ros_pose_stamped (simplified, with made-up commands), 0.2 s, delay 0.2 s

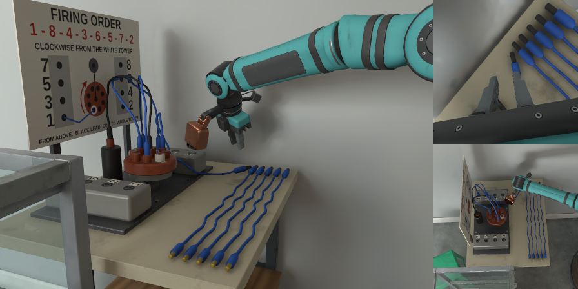R 565 -699 900, -16 -45 -88, -63 73 -26, 25. Camera 571 387 1142, 5 -97 -22, -100 -5 0
pose: {position: {x: 0.5652, y: -0.6989, z: 0.8996}, orientation: {x: 0.310, y: -0.918, z: 0.193, w: 0.155}}
gripper: {position: 0.0245}

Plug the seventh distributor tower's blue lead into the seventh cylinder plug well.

pose: {position: {x: 0.5597, y: -0.6958, z: 0.8665}, orientation: {x: 0.383, y: -0.884, z: 0.185, w: 0.193}}
